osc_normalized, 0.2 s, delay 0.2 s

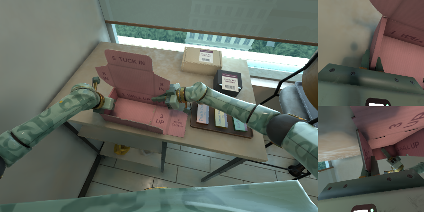R 524 -15 57, 27 87 -42, -95 30 0, 3. L 522 199 24, 45 -14 -88, -28 -96 1, 10. Base. Camera 111 -6 584, 57 -4 -82, -7 -100 0

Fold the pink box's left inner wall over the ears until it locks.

[0.000, 0.000, 0.000, 0.000, 0.000, 0.000, 0.53, 0.000, 0.000, 0.000, 0.000, 0.000, 0.000, 0.91, 0.000, 0.000, 0.000]
